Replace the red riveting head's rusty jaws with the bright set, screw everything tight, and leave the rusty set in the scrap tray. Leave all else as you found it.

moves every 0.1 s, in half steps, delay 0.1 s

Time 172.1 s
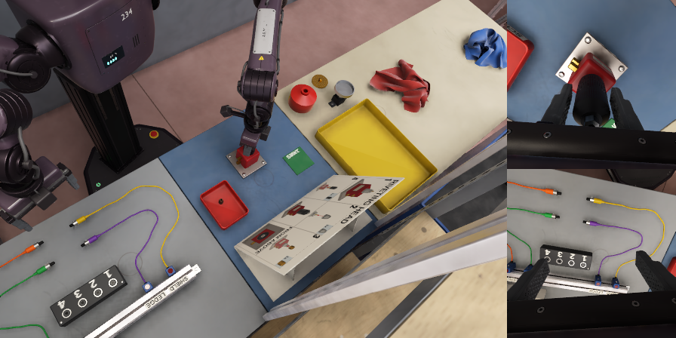C564 R420693316500600500562500579110e355614356 L533741385500600500531500595048e536656457

hold
hold
hold
L499498502500500500460
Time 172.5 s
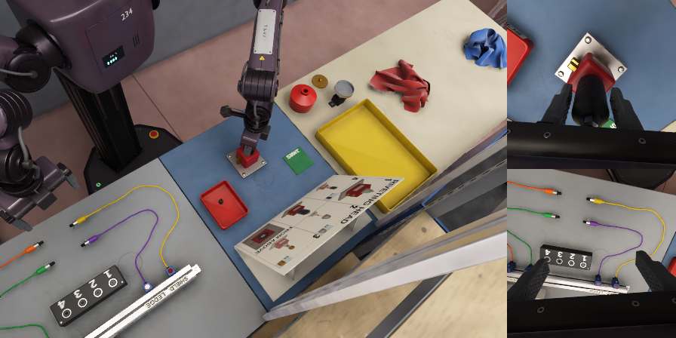C564 R420694316500600500562500579110e355614356 L533742385500600500531500595048e536657457

L501498503500500500460
L501500503500500500460
hold
L498498503500500500460
L500498504500500500490
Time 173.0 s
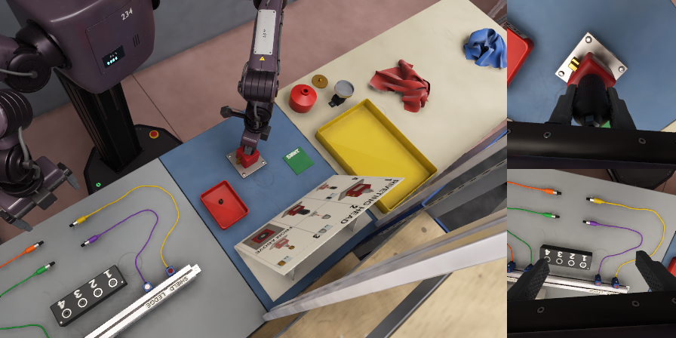C564 R420694316500600500562500579110e355614356 L533742385500600500531500595036e536657457

L498498503500506500490
L498498503500532500490e494478494
L498498503500560500500e487454490
L498498503500588500500e487458490
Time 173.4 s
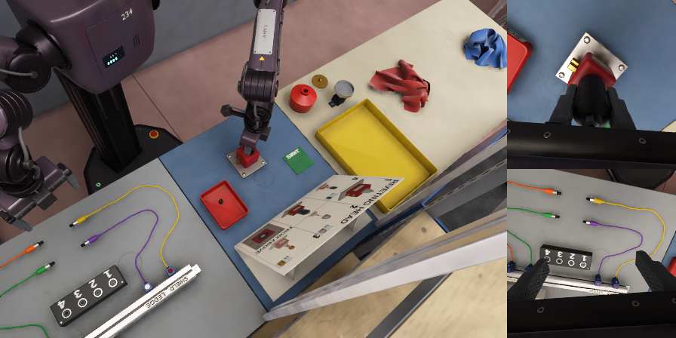C564 R420694316500600500562500579110e355614356 L533742385500600500541500591036e536655457

L498498503500608500500
L498498503500614500500e489472491
L498498503500616500500
L498498503500618500500
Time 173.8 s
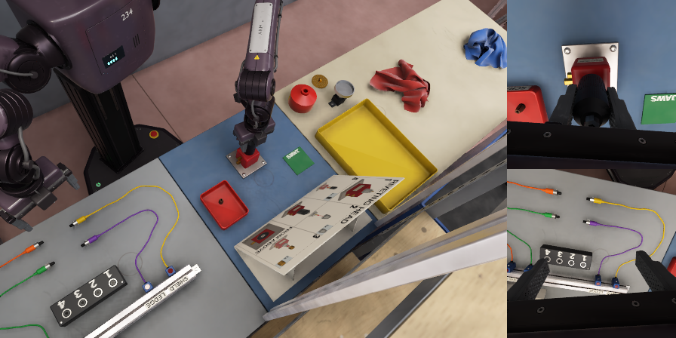C564 R420693316500600500562500579110e355614356 L533742385500600500593500537036e534647455

L498498503500618500500
L498498503500616500500
L498500503500616500500
L498500503500618500500e485474486
